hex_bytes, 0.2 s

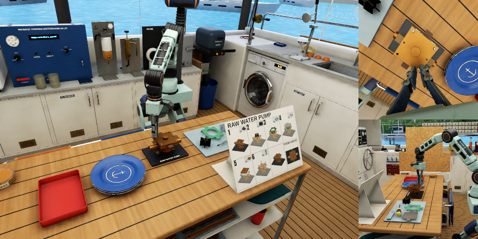R -89 630 952, 0 100 -1, -17 -1 -99, 13. Base. Camera 745, 2 50 87, 100 -5 0

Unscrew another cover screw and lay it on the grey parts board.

7FF8087FD802801DACE83800800800
